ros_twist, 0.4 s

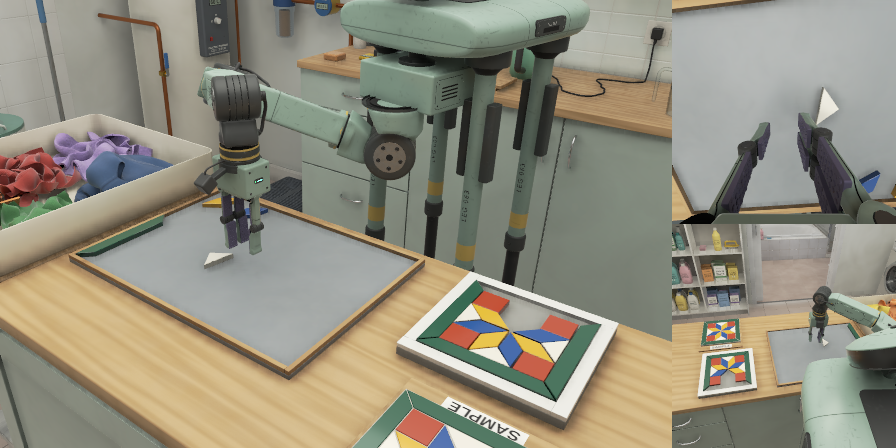R 657 56 72, 0 0 -100, 7 -100 0, 35. Base. Camera 1187 822 576, -62 -64 -46, -72 69 1

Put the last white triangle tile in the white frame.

twist: {linear: {x: 0.043, y: -0.137, z: -0.027}, angular: {x: 0.02, y: 0.00, z: -0.21}}
gripper: {position: 0.035}
cmd_vel: {linear: {x: 0.000, y: 0.000}, angular: {z: 0.000}}
